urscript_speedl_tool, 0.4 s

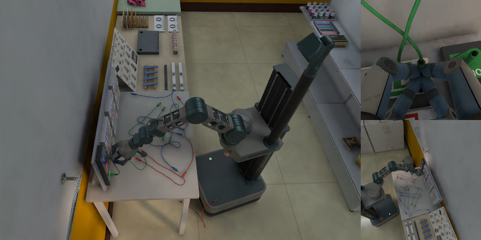R -300 1294 724, -68 73 -11, -52 -58 -62, 3, tips 0 -14 155, 15 0 156, 0 8 153, -9 0 153. Base. Camera 2189, 3 79 61, 100 -4 0

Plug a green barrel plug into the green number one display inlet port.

speedl(in_tool([0.008, 0.007, 0.001, 0.25, -0.28, -0.37]), a=5)
rq_move(255)
set_thumb([0.000, 0.011, -0.010])
set_index([-0.012, 0.000, -0.017])
set_middle([0.000, -0.011, -0.015])
set_ring([0.013, 0.000, -0.015])
set_base([0.000, 0.000, 0.000])
